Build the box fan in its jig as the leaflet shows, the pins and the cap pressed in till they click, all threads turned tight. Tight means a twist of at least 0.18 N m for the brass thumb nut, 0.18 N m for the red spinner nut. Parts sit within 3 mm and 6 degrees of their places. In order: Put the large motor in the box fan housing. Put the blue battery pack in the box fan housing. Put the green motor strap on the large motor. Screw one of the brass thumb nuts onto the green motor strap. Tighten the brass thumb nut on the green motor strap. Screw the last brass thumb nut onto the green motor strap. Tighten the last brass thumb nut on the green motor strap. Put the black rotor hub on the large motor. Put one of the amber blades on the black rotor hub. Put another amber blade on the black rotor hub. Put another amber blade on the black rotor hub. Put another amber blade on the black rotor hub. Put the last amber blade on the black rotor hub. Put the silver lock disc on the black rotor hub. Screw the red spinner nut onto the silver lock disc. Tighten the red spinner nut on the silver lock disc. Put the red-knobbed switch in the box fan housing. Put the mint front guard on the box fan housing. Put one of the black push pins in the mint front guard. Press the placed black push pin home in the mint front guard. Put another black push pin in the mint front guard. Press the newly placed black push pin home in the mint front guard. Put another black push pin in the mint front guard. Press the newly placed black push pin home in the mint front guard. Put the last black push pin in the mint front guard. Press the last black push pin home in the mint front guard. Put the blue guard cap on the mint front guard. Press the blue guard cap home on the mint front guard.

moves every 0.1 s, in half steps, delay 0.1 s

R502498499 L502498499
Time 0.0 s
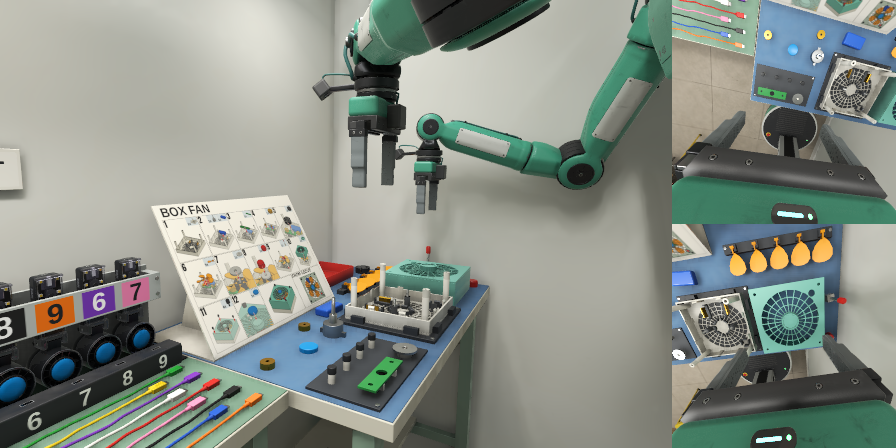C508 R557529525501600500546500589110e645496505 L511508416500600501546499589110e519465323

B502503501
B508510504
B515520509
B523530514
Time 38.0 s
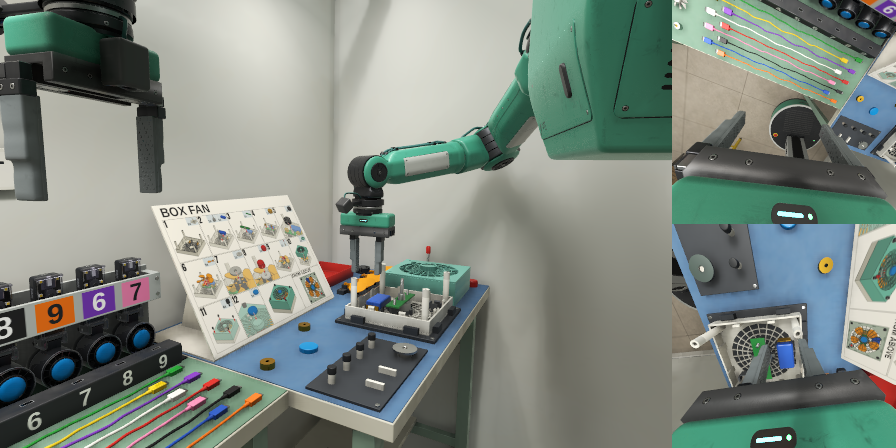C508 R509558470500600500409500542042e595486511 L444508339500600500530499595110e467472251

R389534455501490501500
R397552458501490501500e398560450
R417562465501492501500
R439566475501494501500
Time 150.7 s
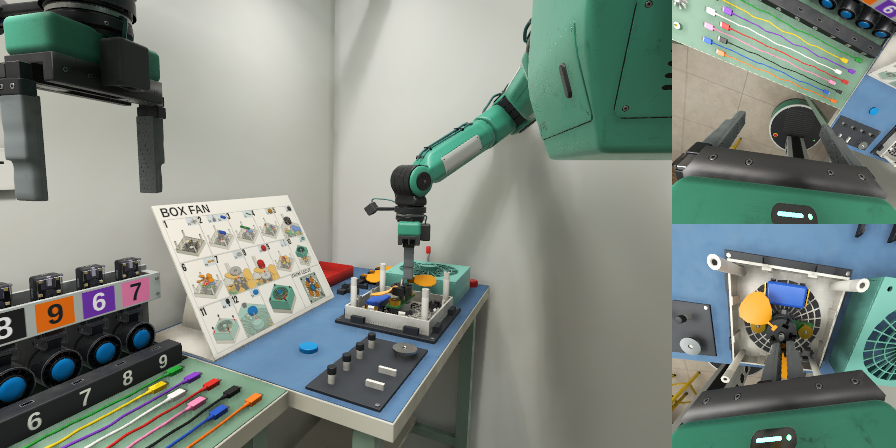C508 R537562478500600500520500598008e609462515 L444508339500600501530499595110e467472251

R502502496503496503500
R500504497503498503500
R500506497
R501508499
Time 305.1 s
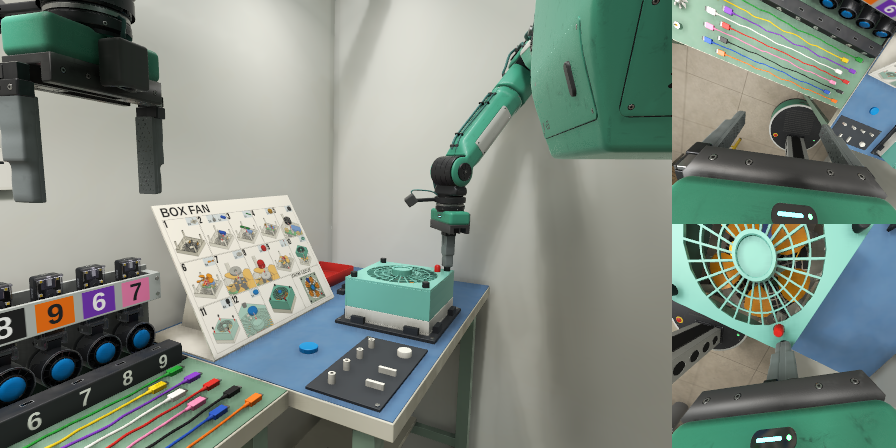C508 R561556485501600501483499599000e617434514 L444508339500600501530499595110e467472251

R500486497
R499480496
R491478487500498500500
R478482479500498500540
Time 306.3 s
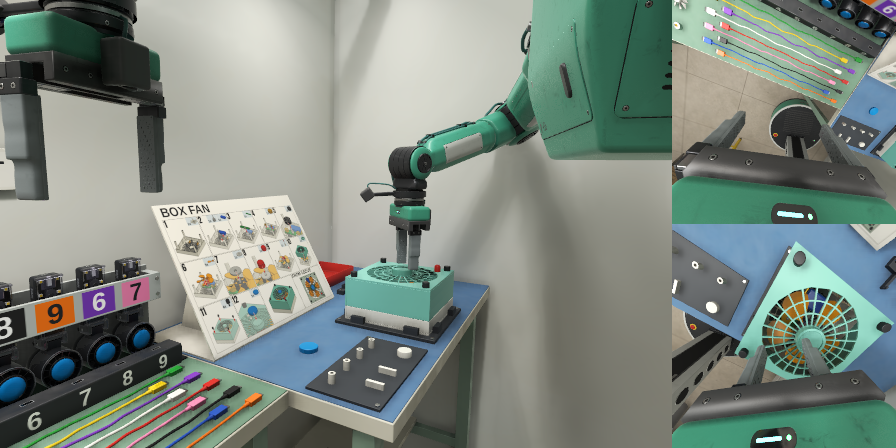C508 R531553466501600500476500597052e607474513 L444508339500600500530499595110e467472251

R397536426501492501500e392624450
R399552427500492500500e388606442
R399566427500492500500
R400572429501492501500
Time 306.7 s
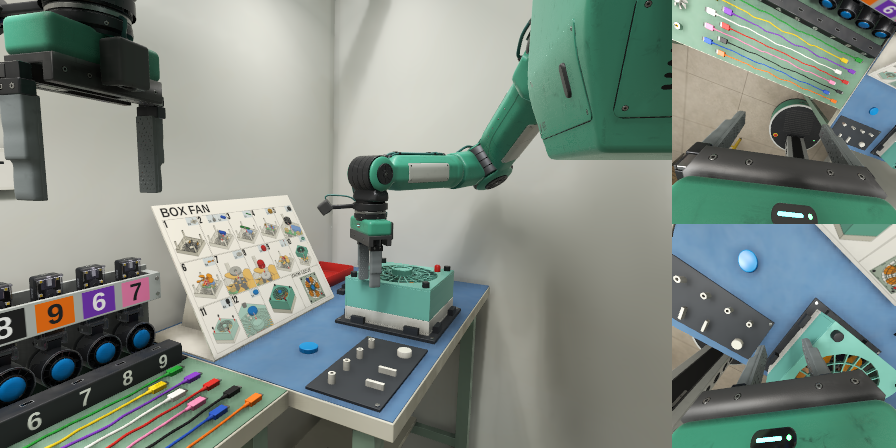C508 R509560451501600500471500596052e585500503 L444508339500600500530499595110e467472251

R407570433501494501500
R416566441501496501500
R437550455500496503500
R456536470500496503500
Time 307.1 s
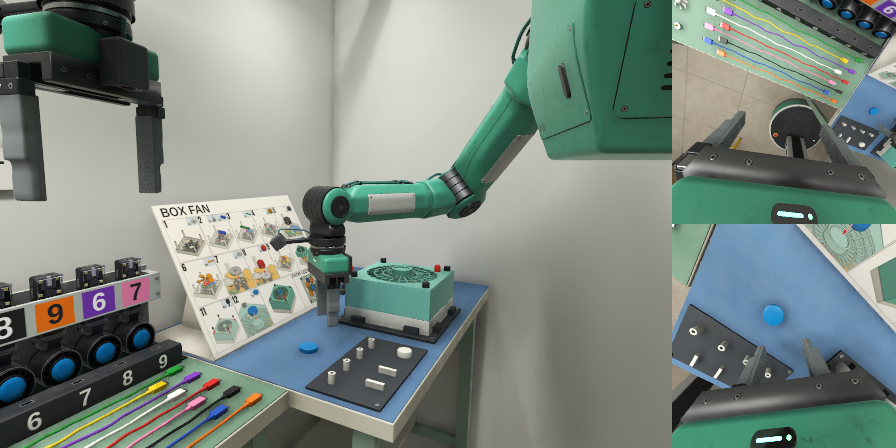C508 R490574437501600501467500594052e566515489 L444508339500600501530499595110e467472251

R478520485
R492508494
hold
R500500500
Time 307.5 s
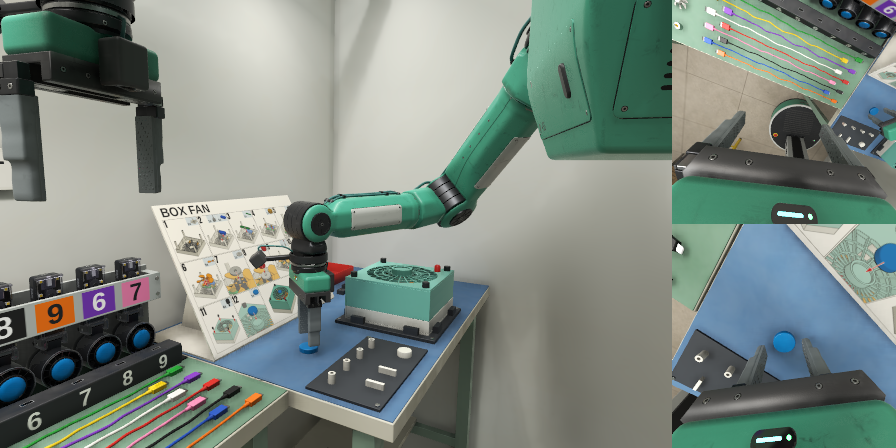C508 R483580433501600501465499594052e560518483 L444508339500600501530499595110e467472251

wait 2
R503498500
hold
R504498502
hold
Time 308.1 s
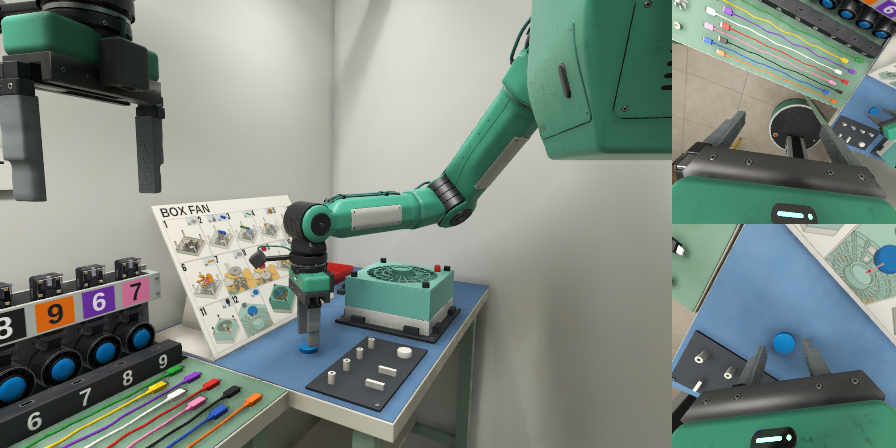C508 R483580433500600501465499594052e560518483 L444508339501600501530499595110e467472251

R503498503
hold
hold
hold
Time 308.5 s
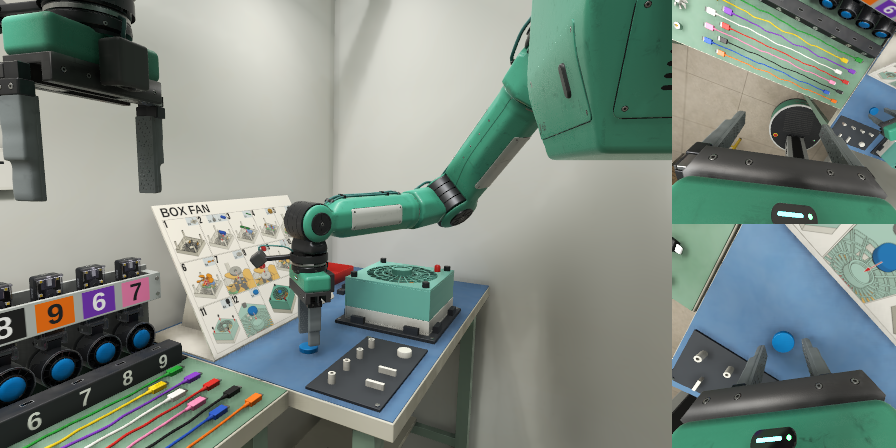C508 R483580433500600501465499594052e560518483 L444508339500600501530499595110e467472251

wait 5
R501504499
R501508499
R504516499
R504518499
R504518499
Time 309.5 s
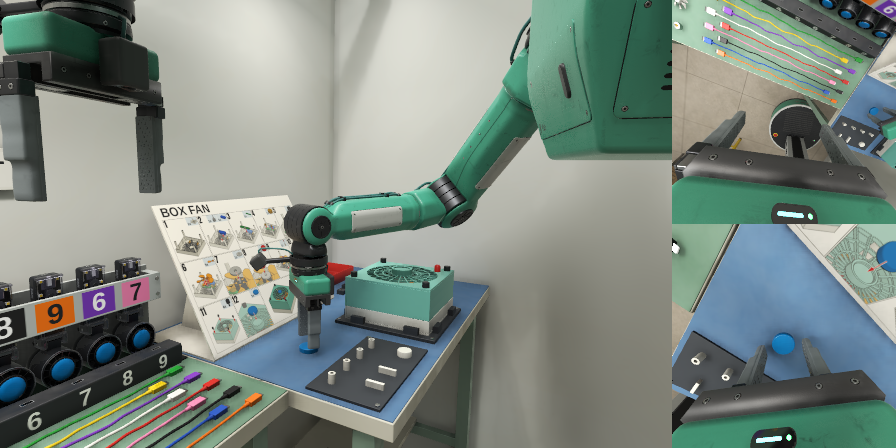C508 R483582433500600501465499594052e561518483 L444508339500600501530499595110e467472251

R501512499
hold
hold
R500498500500500500460
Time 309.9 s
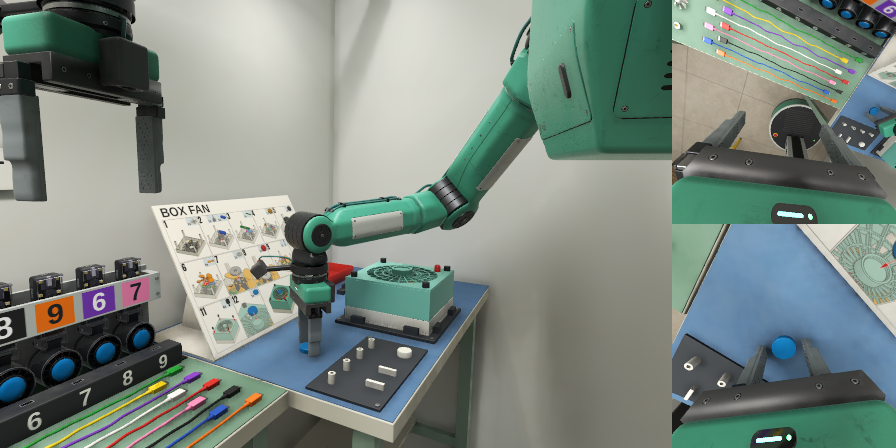C508 R483585433500600501465499594052e561519482 L444508339500600501530499595110e467472251

R501498501500500500460
R503498500500500500460
R503498500500500500490
R501498499500500500490
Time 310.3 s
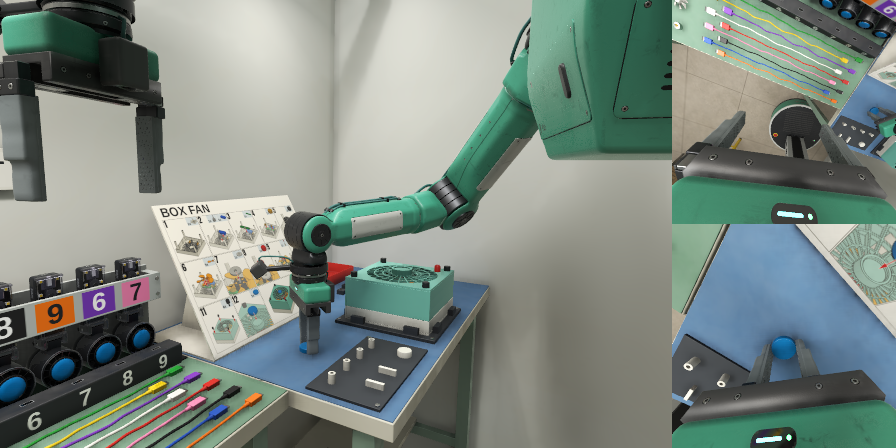C508 R483584433500600501465499594034e561519482 L444508339500600501530499595110e467472251

R501498499500500500490
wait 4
R501490501
R503476503
R512454510
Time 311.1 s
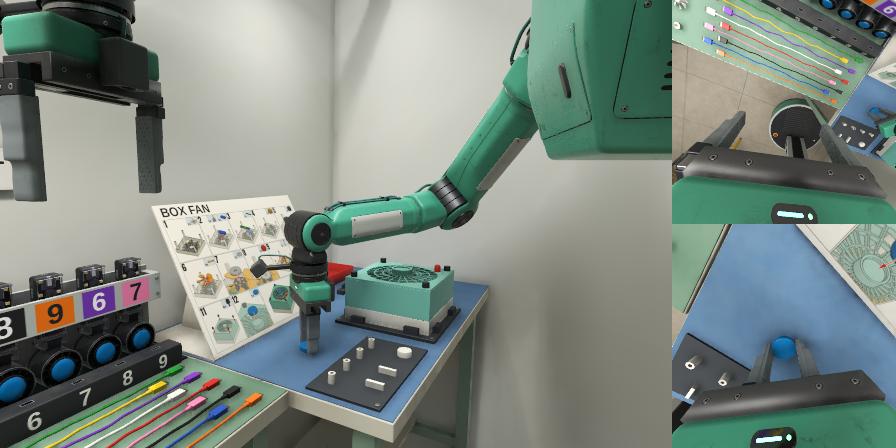C508 R483583433501600501465499594034e561519482 L444508339501600501530499595110e467472251

R526436520
R545420540
R561412555
R579414569
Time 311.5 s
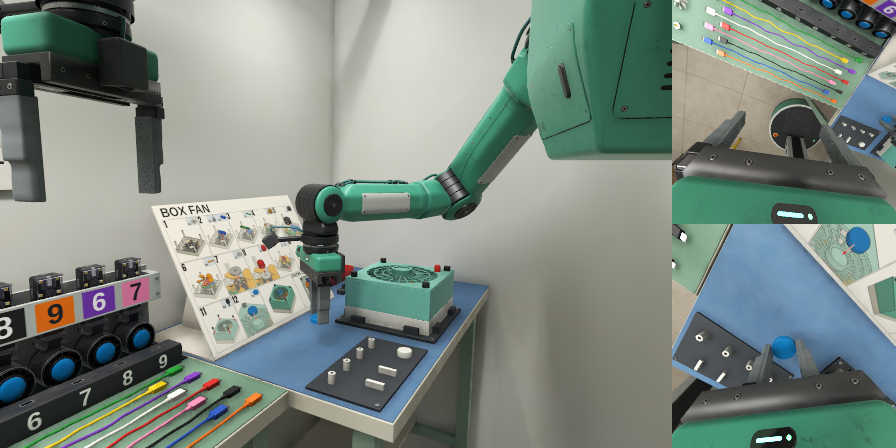C508 R489569439500600501465499594034e565514489 L444508339501600501530499595110e467472251

R589420576
R594436582
R595456584499500499500
R595476584e605396556
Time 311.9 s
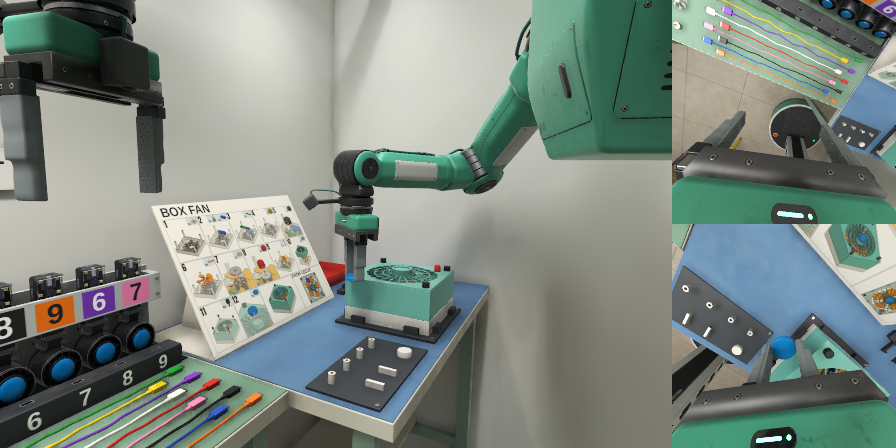C508 R507554454500600501465499594034e582500503 L444508339501600501530499595110e467472251

R594488582e598386546
R587496578500500500500
R578500567
R560502551
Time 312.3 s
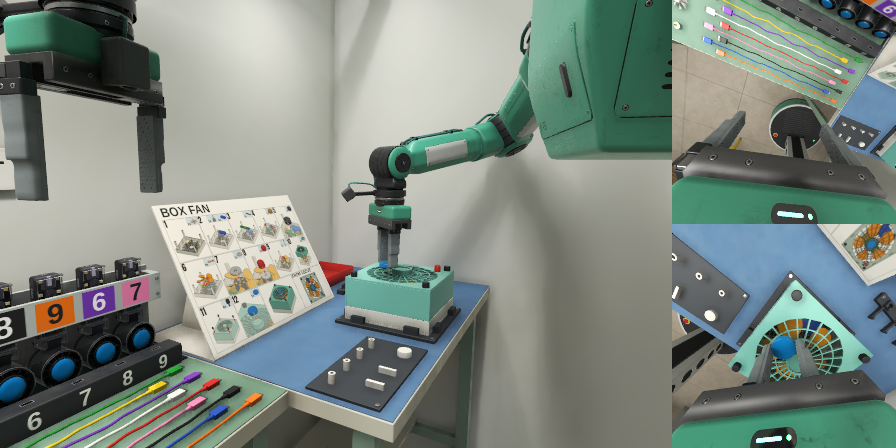C508 R526552471500600500465500594034e603477513 L444508339500600501530499595110e467472251

R541504536
R523504519
R511502509
hold
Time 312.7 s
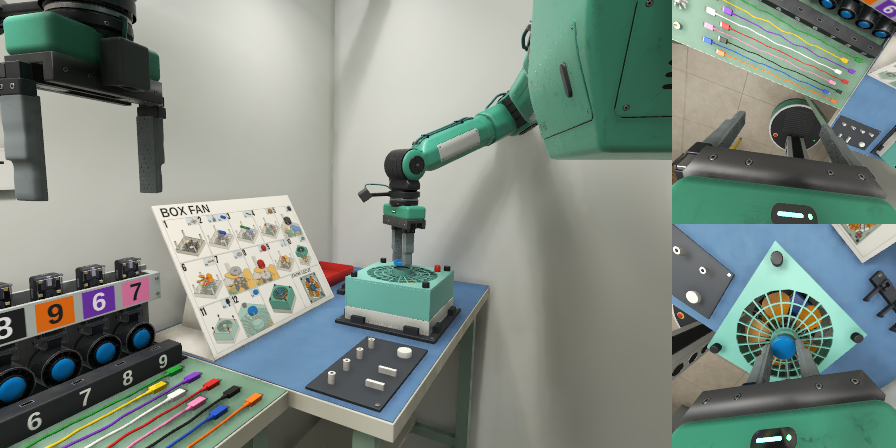C508 R533553478500600500465500594034e610463515 L444508339500600501530499595110e467472251

hold
hold
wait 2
R500500497
hold
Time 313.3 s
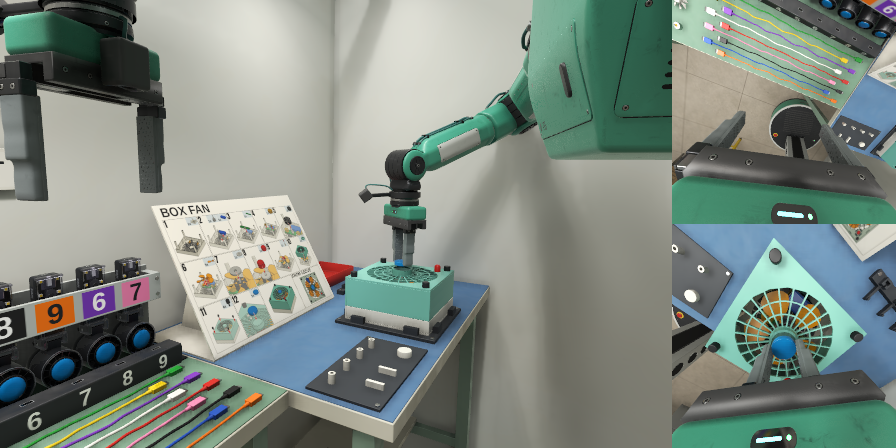C508 R533554478500600500465500594034e611463515 L444508339500600501530499595110e467472251

hold
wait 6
R503502497
R503508497
R501510499
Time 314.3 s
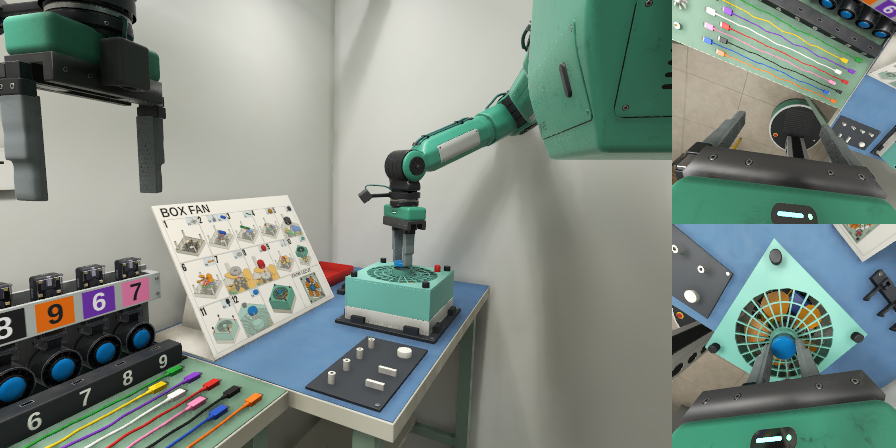C508 R533554478500600500465500594034e611463515 L444508339500600501530499595110e467472251

R501510499
hold
hold
hold
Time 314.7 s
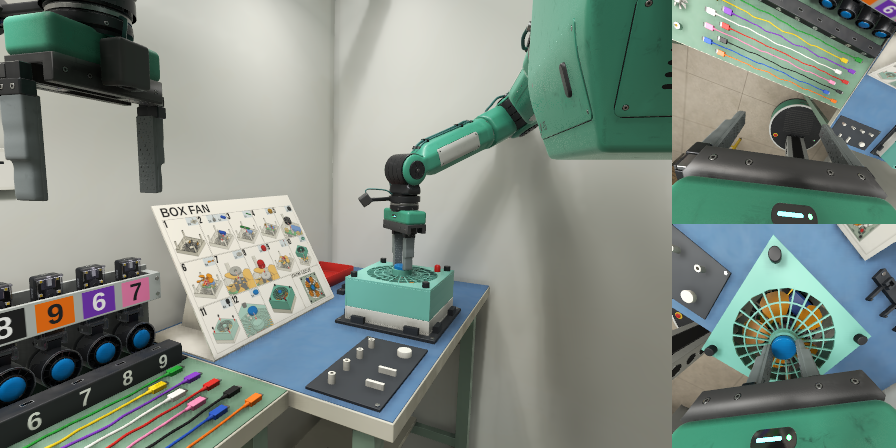C508 R533556478500600500465500594034e610465515 L444508339500600501530499595110e467472251

hold
R501500499499500501511
hold
hold
hold
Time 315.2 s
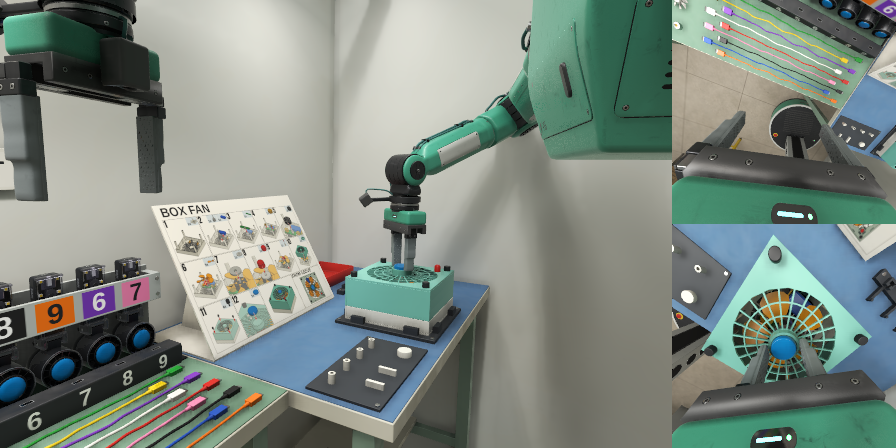C508 R533556478500600500465500594045e611464515 L444508339500600501530499595110e467472251

R500492497
R500482497
R501480499
R503486497
